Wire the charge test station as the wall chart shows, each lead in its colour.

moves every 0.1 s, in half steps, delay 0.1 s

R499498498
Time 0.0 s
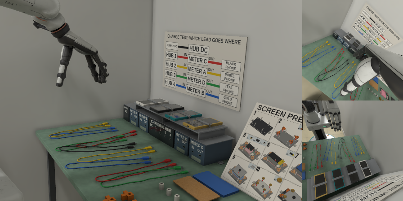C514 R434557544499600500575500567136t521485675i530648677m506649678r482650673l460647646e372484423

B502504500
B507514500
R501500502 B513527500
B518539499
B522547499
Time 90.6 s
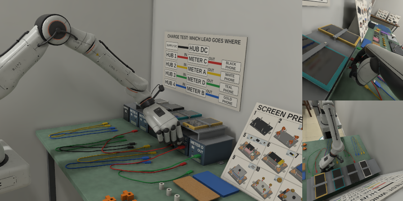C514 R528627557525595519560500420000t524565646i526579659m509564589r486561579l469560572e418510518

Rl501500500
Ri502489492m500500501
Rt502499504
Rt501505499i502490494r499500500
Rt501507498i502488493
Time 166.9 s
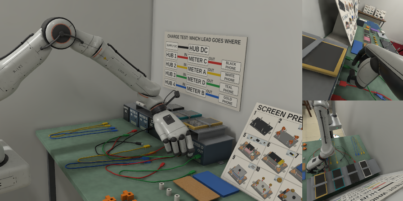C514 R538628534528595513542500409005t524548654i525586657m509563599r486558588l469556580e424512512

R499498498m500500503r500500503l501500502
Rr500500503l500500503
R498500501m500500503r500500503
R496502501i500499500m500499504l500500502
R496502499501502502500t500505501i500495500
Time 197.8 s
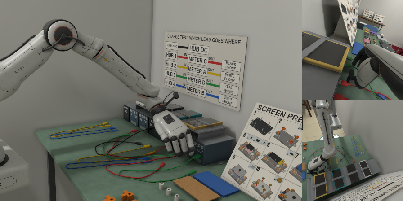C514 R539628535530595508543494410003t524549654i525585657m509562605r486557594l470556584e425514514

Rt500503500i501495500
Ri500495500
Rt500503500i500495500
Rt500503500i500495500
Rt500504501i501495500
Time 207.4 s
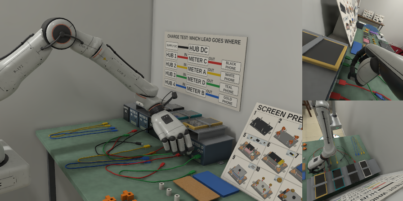C514 R537628534530595508544494410000t528558653i531574657m510563592r486559582l470557574e424513513

R500496500t496488502i494513500m499500509r500498507l500499506
Rt498489502i496511500m500500509r500500504l500499504
Rt499495501i498504501m500500503r500500503l500500502
Rt500499500m500500503l500500502
Rt500501500i500499500m500501503r500500503l501500503
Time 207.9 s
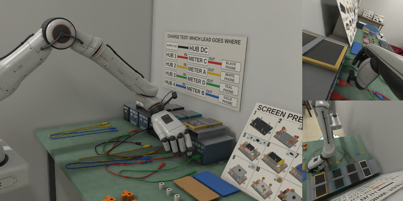C514 R537628534530595508544494410008t524545655i525588657m509562603r486557591l469556581e424513513

Rm500500503r500500503l501500503
Rr500500502
Ri500499500l500500501
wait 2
R507488502502498499500
R514480504504498501500
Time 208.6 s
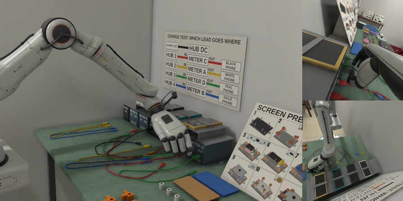C514 R537628534530595508544494410007t524546655i525587657m509562605r486557594l470555584e424513513

R519482507504498501500
R517492510
R510498507
R503498503
hold
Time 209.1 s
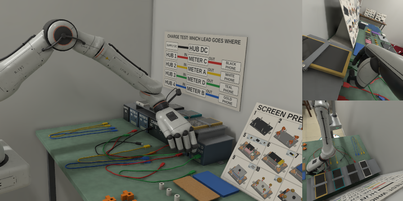C514 R541626536529595511545496411007t524546655i525587657m509562605r486557594l470555584e425514513

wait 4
Rt501505500i501495500
hold
Rt500504500i500495500
Rt499503500i500495500
Rt500498500i501495500
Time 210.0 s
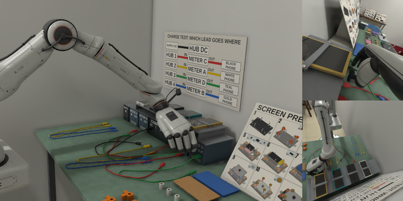C514 R541625536529595511545496411000t525551655i526583657m509562605r486557594l470555584e425514513

Ri501494500
Ri501494499
Rt500505498i500496497m500500499r500500499l500500499
Rm500500497r500500497l501500498
Rt500506498i500497497m500500496r500500496l501501497
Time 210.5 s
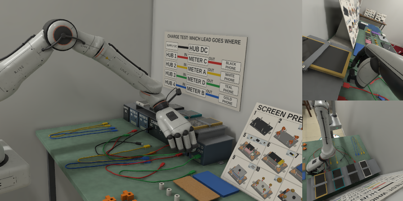C514 R541625536530595511545496411000t525550655i526577657m509562605r486557594l470555584e425514513

Ri501495498m500500496
Rt500506498m500500496r500501496l500501497
Ri501494497m500500496r500500496l500500497
Rt500507497i501493496m500500496r500500496l500501497
Rt501508497m500500496r500501496l500501497
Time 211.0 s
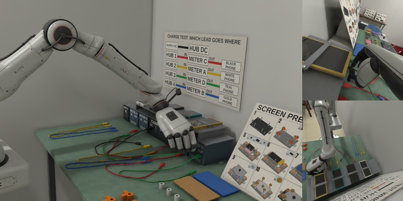C514 R541625536529595511545496411000t524551655i526578657m509562599r486558588l470557579e425514513

Ri502492496m500500496l500501497
Rt501509496m500501496r500501497l500501497
R499502498i502491495r499502498
R500506500t500510496i501490495m500501499
R500512500t501511495m500500501l501500500
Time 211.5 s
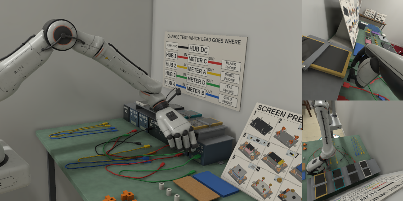C514 R541625536530595511545496411000t525551655i527578657m509563592r486559583l469558575e425514513

R500516500i502489494r500500501l501499501
R498520501t501512495
R498526499i502488494
R498526499t501513495
Rt501514495i502487494r500500499
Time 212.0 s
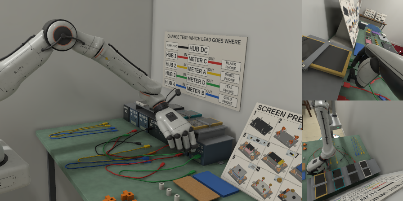C514 R541626536530595511545496411000t524551654i526579656m509563593r486559584l470557576e425514513

hold
Rt502515494i503486493m500500499l500501499
hold
R498526499t502516493i503485492r500501499
R498530501
R498534501t501517493i502484492m500501499r500501498l501500499
R496540501
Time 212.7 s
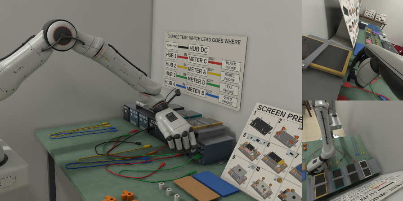C514 R541626536531595512545496411000t525551654i527579656m509563592r486560582l469558575e425514513

R496538501t502518492i503482491m500501498
R496530499
Rt502518493i503482491m500500498r499501498l500501499
hold
hold
